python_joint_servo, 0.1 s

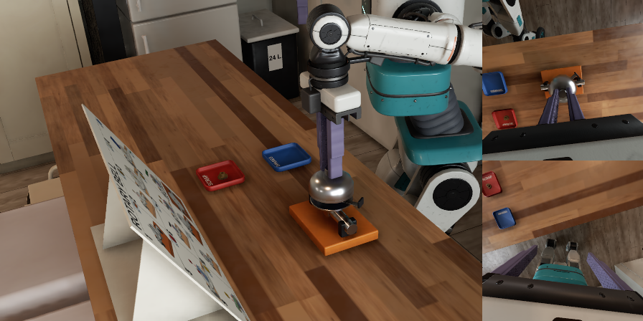R joints 133 10 -86 93 -47 98 -93, 304 19 1166, 0 0 -100, 0 -100 0, 128. L joints 54 110 -40 98 -76 104 -160, 267 582 1046, 0 0 -100, -43 90 0, 20. Torso joints 336. Base. Camera 310 1528 1616, 11 -86 -50, -99 -7 -9
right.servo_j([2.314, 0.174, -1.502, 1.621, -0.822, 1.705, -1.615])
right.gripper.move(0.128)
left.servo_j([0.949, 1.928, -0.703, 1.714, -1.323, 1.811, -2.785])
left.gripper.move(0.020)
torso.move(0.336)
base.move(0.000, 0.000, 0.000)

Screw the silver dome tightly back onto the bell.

right.servo_j([2.314, 0.173, -1.502, 1.619, -0.822, 1.706, -1.615])
left.servo_j([0.950, 1.929, -0.707, 1.716, -1.323, 1.808, -2.785])
left.gripper.move(0.035)
